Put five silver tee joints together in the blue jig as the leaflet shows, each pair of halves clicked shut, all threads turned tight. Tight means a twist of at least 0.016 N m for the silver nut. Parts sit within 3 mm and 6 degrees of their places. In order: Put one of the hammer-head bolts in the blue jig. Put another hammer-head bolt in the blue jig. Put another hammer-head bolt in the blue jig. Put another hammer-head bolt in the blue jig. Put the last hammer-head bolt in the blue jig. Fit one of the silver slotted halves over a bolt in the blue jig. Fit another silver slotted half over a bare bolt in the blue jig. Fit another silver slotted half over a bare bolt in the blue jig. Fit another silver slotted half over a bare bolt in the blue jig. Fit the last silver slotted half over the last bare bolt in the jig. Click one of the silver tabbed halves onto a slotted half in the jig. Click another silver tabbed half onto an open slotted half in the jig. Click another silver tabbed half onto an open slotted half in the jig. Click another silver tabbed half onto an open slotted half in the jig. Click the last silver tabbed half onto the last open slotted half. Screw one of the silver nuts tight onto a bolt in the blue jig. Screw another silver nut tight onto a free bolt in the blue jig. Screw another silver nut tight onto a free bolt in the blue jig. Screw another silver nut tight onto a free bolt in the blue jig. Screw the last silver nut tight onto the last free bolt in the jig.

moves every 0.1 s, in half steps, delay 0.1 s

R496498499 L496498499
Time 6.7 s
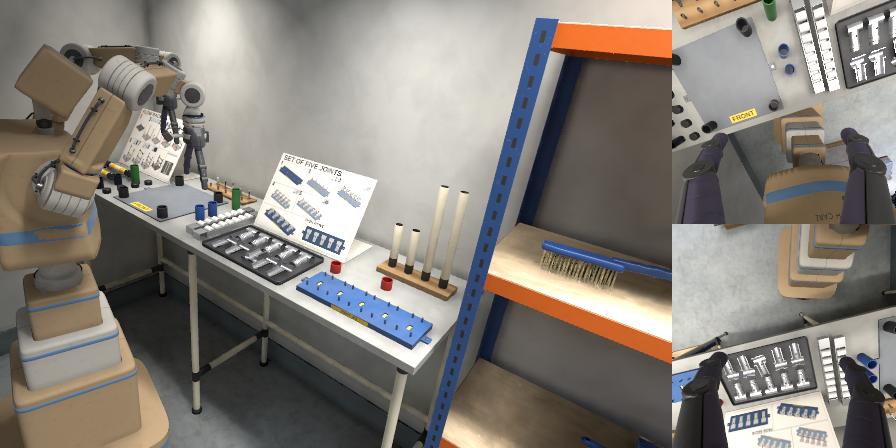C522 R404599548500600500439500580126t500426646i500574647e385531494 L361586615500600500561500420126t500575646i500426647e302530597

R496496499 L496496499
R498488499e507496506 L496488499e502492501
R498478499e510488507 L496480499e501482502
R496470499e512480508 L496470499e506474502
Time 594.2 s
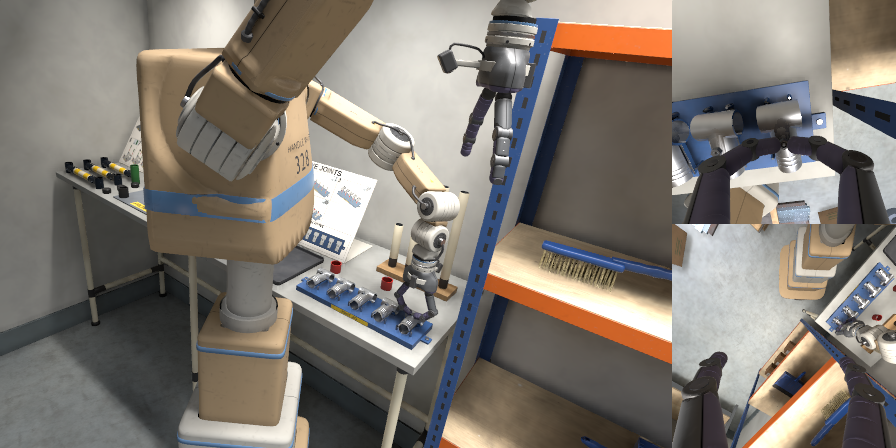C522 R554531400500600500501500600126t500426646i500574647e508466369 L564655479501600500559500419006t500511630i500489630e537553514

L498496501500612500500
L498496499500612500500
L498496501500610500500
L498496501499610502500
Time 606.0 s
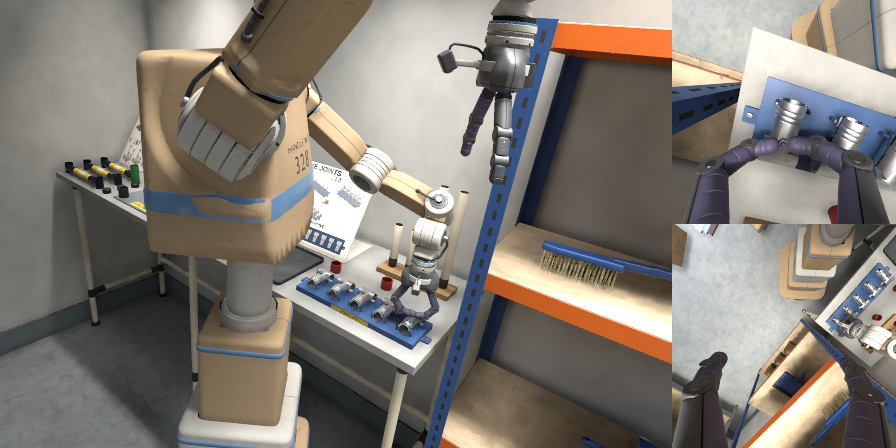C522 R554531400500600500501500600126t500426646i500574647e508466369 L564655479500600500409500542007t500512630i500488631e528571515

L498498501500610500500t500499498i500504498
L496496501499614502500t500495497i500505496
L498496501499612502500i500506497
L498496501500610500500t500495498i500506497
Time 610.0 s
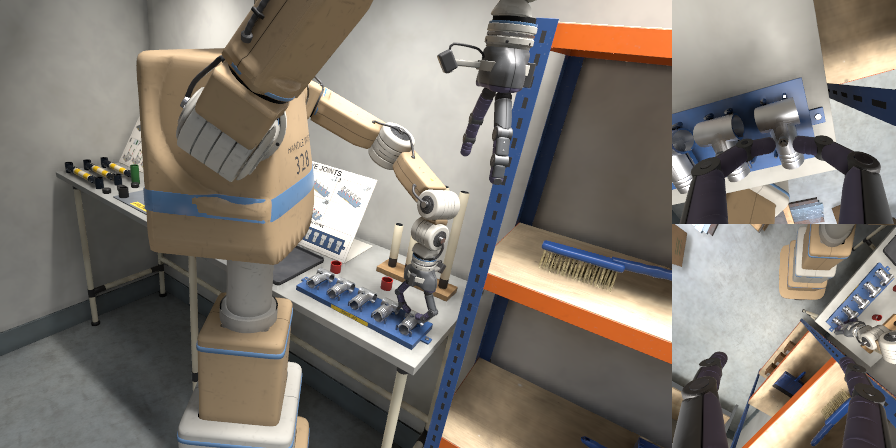C522 R554531400500600500501500600126t500426646i500574647e508466369 L564654479501600500579500439017t500517630i500484631e537555515

L496498501500388500500
L498498499502390501500
L498498499502390501500
L496498499500390500500
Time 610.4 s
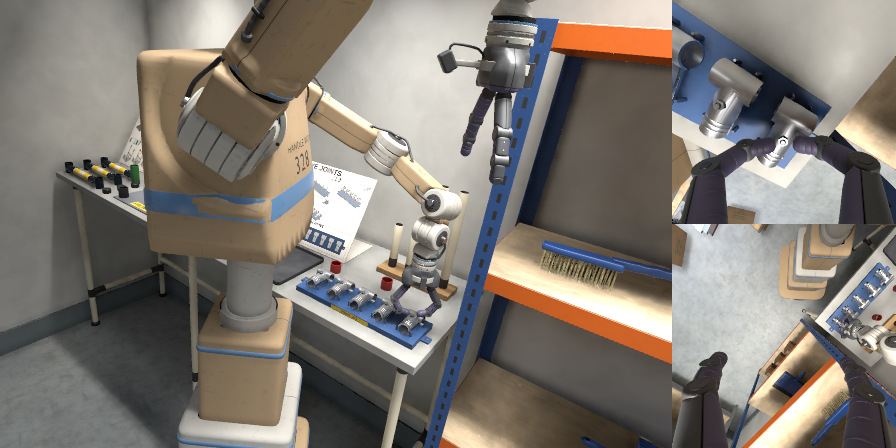C522 R554531400500600500501500600126t500426646i500574647e508466369 L564654479500600501598500518017t500517630i500484631e535559515

L496496501500388500500
L496496501500390500500
L496498501501388498500
L498498501501390498500
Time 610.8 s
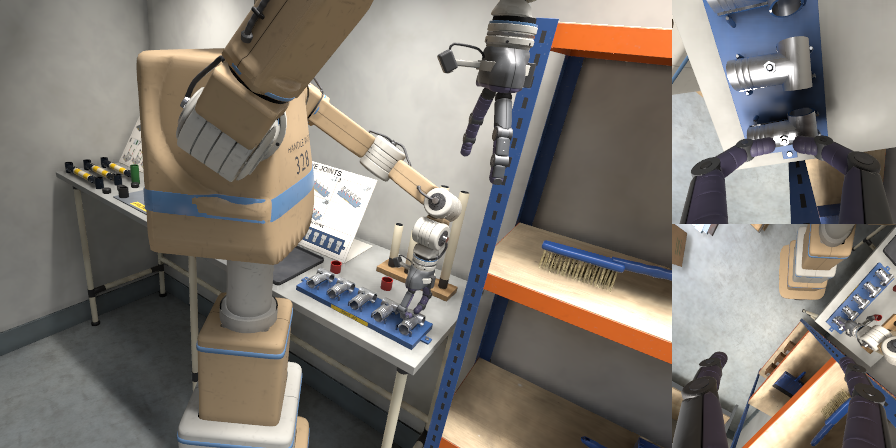C522 R554531400500600500501500600126t500426646i500574647e508466369 L564654479500600500552500586017t500517630i500484631e532564516

L498496501500390500500
L496496501500388500500
L496498499500388500500
L498498501500390500500
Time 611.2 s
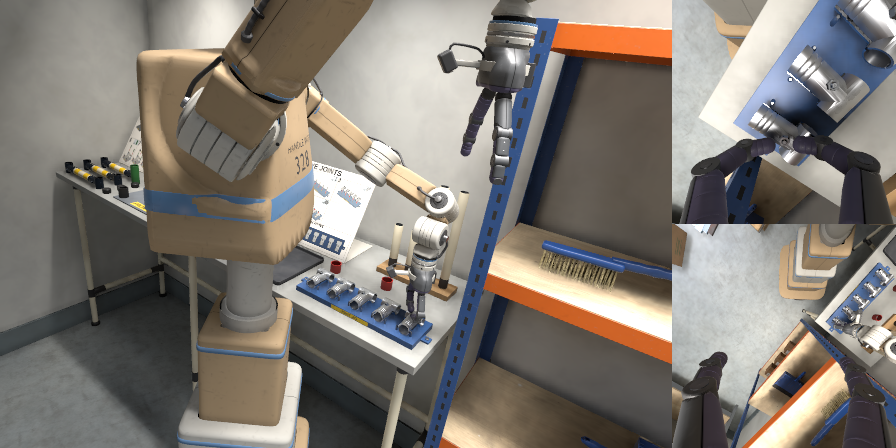C522 R554531400500600500501500600126t500426646i500574647e508466369 L564654479500600500471500596017t500517630i500484631e530567516

L496498501500390500500
L498500499500390500500
L498500499500390500500
L496500501500390500500
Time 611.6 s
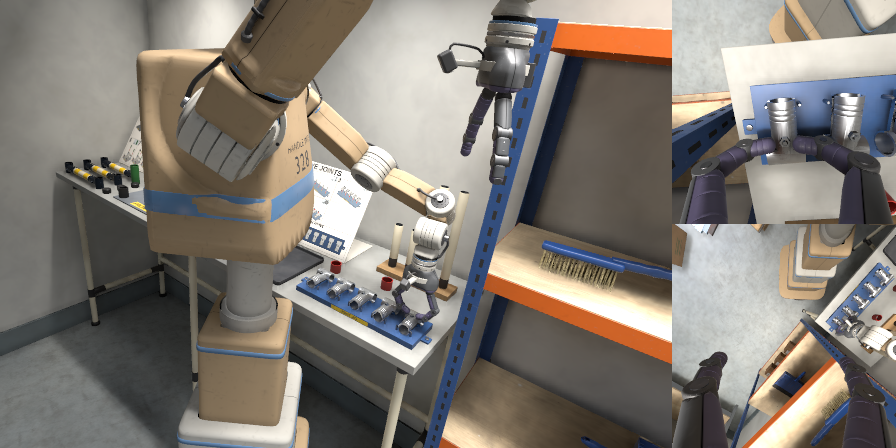C522 R554531400500600500501500600126t500426646i500574647e508466369 L564654479499600499410500543017t500517630i500484631e527571515

L498500501501418498500e497506497
L498498501502462499500
L498496501
L498496499500500500500
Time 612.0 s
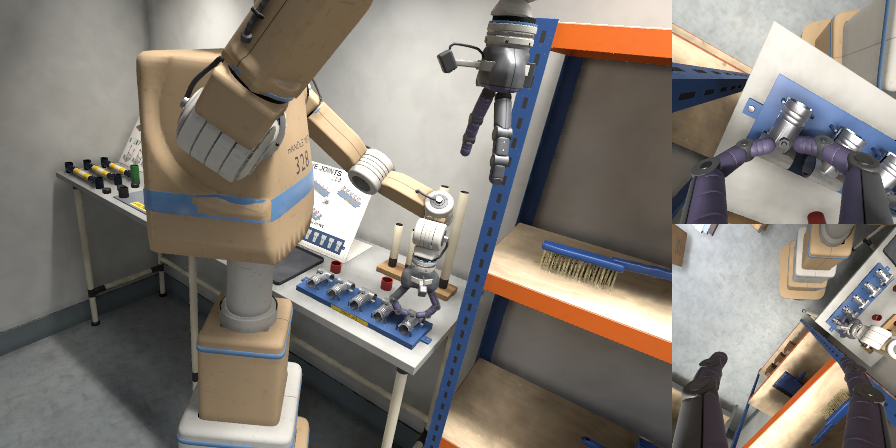C522 R554531400500600500501500600126t500426646i500574647e508466369 L564655479500600500400500507017t500517630i500484631e527572515

hold
Lt500498500i500501500
L496498501500504500500t500494500i500505500
L496498501500508500500
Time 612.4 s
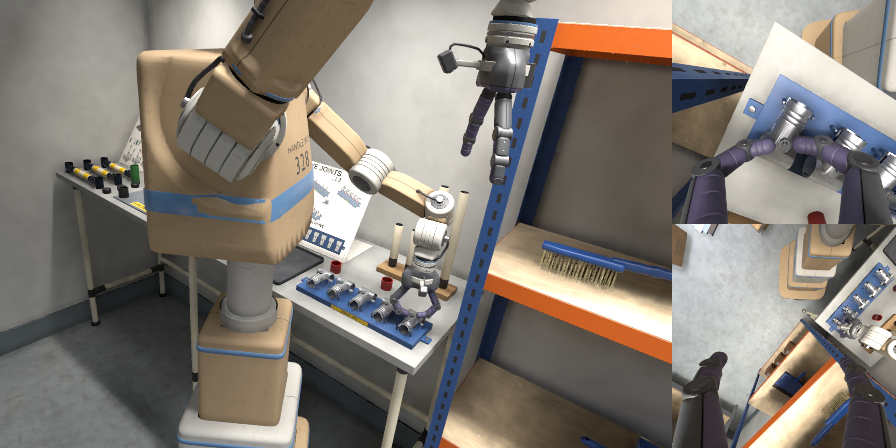C522 R554531400500600500501500600126t500426646i500574647e508466369 L564655479500600500400500508014t500515630i500485631e527572515

L498496499498526499500i500505500
L498496499498554499500t500497500i500505500
L498496501500578500500t500501499i500501499
L498496501500598500500t500499498i500504497
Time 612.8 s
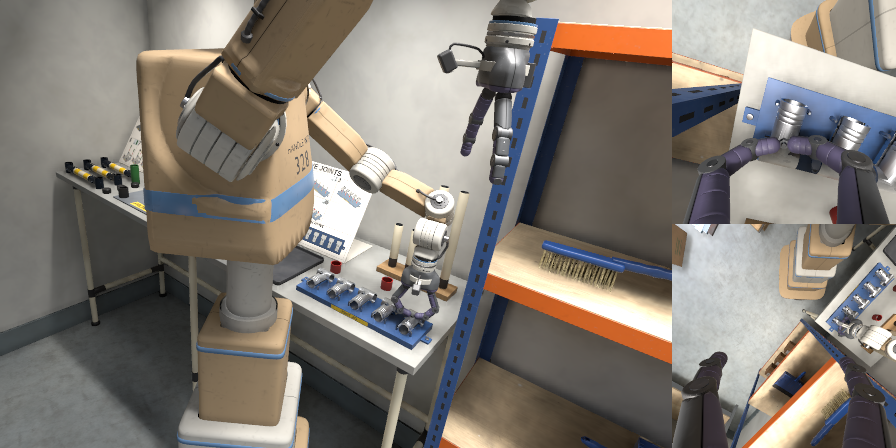C522 R554531400500600500501500600126t500426646i500574647e508466369 L564655478500600500410500544007t500512631i500489631e528570515

L498498501500608500500t500497497i500506496
L498496501500612500500t500496497i500507496
L498496501500610500500t500495498
L498496501498612499500t500496498i500505498
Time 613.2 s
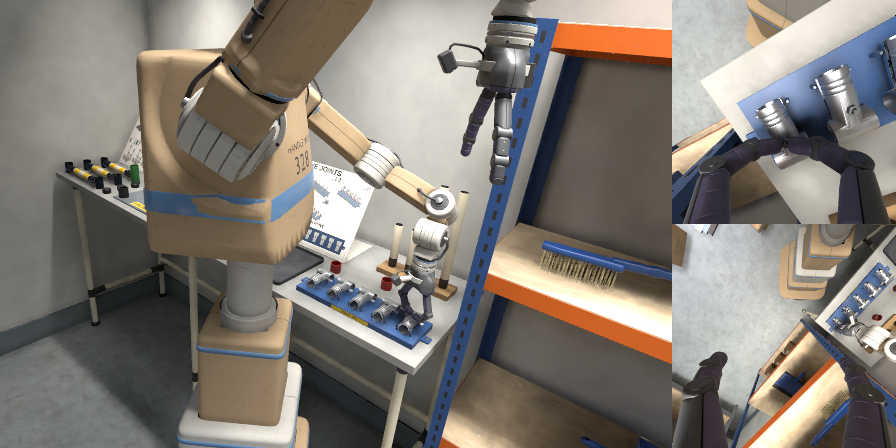C522 R554531400500600500501500600126t500426646i500574647e508466369 L564655478500600500471500596005t500512629i500490629e530567515

L495498503498612499500
L498498501500612500500t500496498i500506497
L498498501500612500500t500495498i500507497
L498498501500612500500
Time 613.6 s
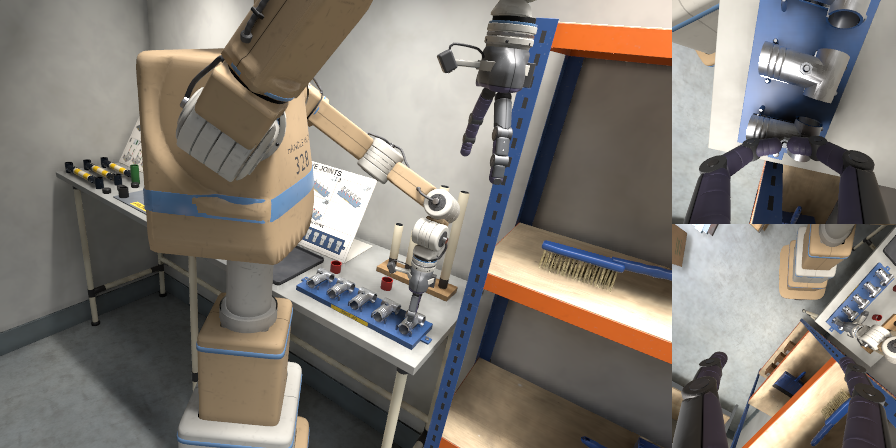C522 R554531400500600500501500600126t500426646i500574647e508466369 L564655478500600500552500585005t500511629i500490630e533563515

L498498501500610500500
L498498501500610500500
L498498501500612500500
L498498501500612500500
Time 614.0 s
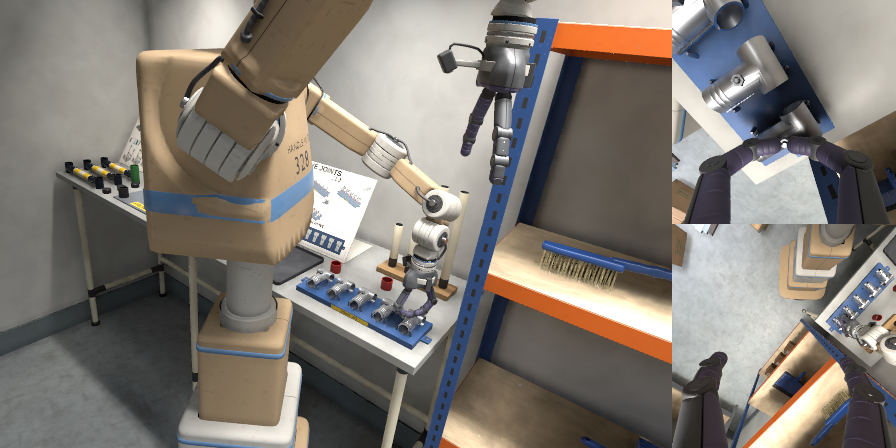C522 R554531400500600500501500600126t500426646i500574647e508466369 L564655479500600500598500519005t500511630i500490630e535559515

L496498501500610500500
L498498499498612499500
L498498501498610499500
L496498501500610500500
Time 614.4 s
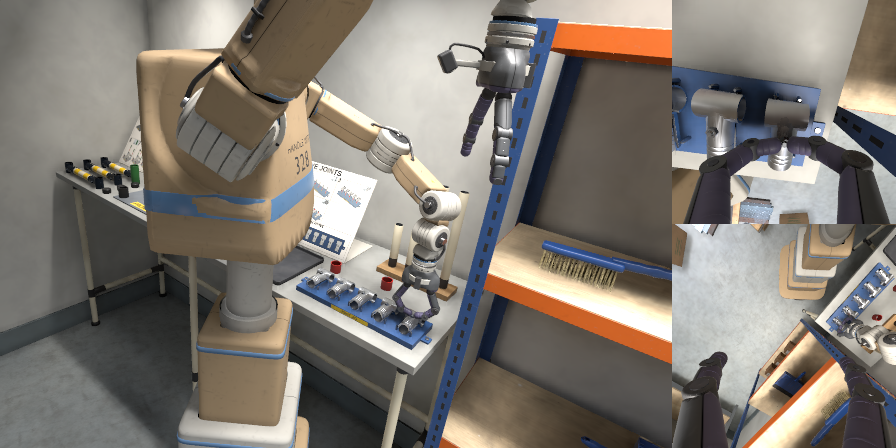C522 R554531400500600500501500600126t500426646i500574647e508466369 L564655479500600500580500440005t500511630i500490630e537555514

L498498501500610500500
L498498499500614500500
L498498499498614499500
L498498501498610499500
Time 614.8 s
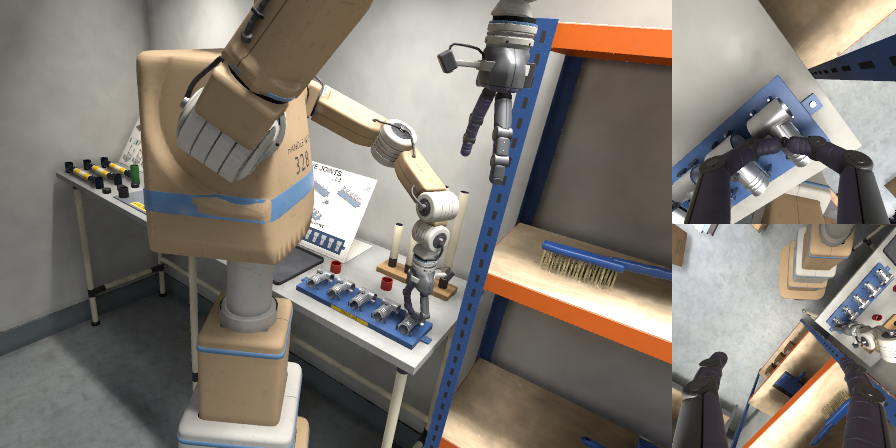C522 R554531400500600500501500600126t500426646i500574647e508466369 L564655478500600500510500400005t500511630i500490630e538550512

L498498501500612500500e505472481
L498498501500610500500
L498498501500580500500
L498498501500536500500
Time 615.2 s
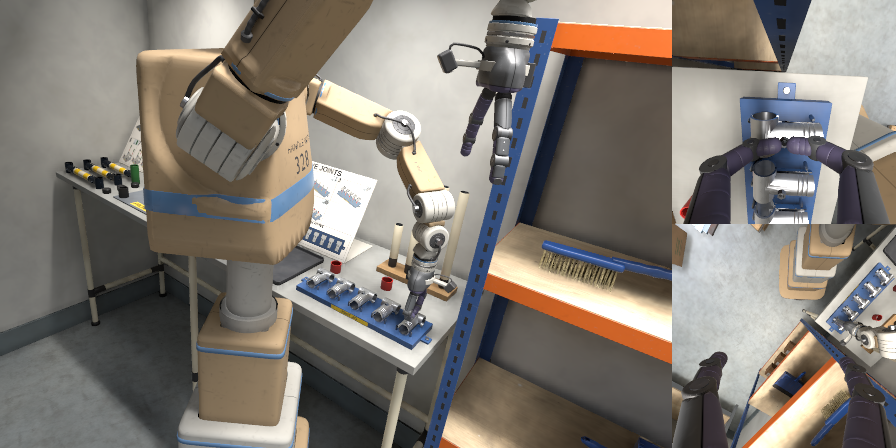C522 R554531400500600500501500600126t500426646i500574647e508466369 L564655478500600500439500421005t500511630i500490630e540545509

hold
L498498501498500499500
hold
hold
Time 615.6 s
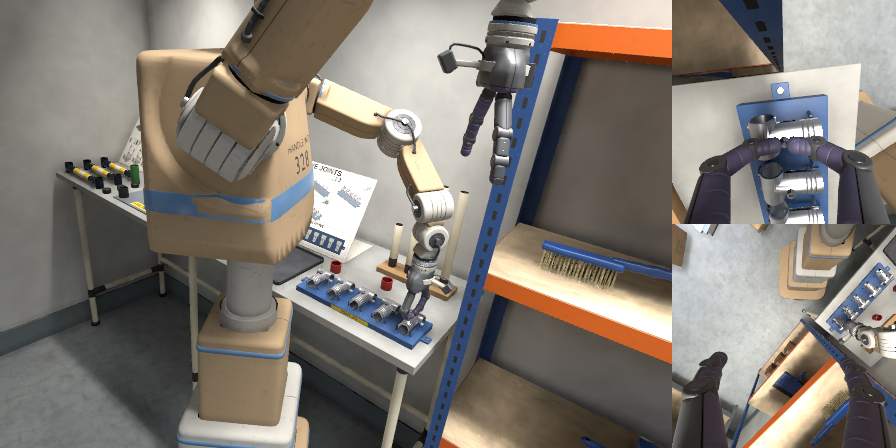C522 R554531400500600500501500600126t500426646i500574647e508466369 L564655478500600500436500423005t500511630i500490630e540545509

L498498501500524500500t500494497i500510495
L498498501500562500500i500510494
L498498501501562498500t500493496i500511494
L498498501501532498500
